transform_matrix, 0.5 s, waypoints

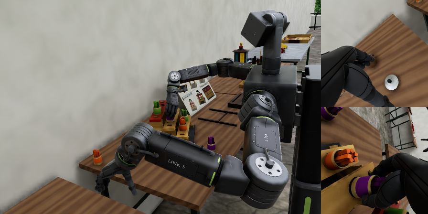R 543 -141 170, 32 20 -93, -59 81 -3, 34, tips 12 14 105, 18 61 105, 3 60 105, -10 53 102, -23 56 92. L 400 550 250, 0 0 -100, -100 0 0, 81, tips 13 10 103, 18 -89 104, 3 -90 105, -11 -90 102, -24 -88 86. Base. Camera -9 1044 728, 43 -83 -36, -90 -42 -9
right matrix: -0.743 -0.589 0.318 0.543 -0.556 0.807 0.197 -0.141 -0.373 -0.031 -0.927 0.170; gripper: 0.034; thumb: 0.012 0.014 0.105; index: 0.018 0.061 0.105; middle: 0.003 0.060 0.105; ring: -0.010 0.053 0.102; little: -0.023 0.056 0.092
left matrix: 0.000 -1.000 -0.002 0.400 -1.000 0.000 0.000 0.550 0.000 0.002 -1.000 0.250; gripper: 0.081; thumb: 0.013 0.010 0.103; index: 0.018 -0.089 0.104; middle: 0.003 -0.090 0.105; ring: -0.011 -0.090 0.102; little: -0.024 -0.088 0.086
base: 0.000 0.000 0.000

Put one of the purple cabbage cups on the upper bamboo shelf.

right matrix: -0.738 -0.589 0.329 0.543 -0.562 0.807 0.183 -0.141 -0.373 -0.050 -0.926 0.157; gripper: 0.019; thumb: 0.014 0.029 0.102; index: 0.018 0.052 0.103; middle: 0.003 0.055 0.103; little: -0.023 0.057 0.092
left matrix: 0.000 -1.000 -0.001 0.401 -1.000 0.000 0.001 0.550 -0.001 0.001 -1.000 0.250
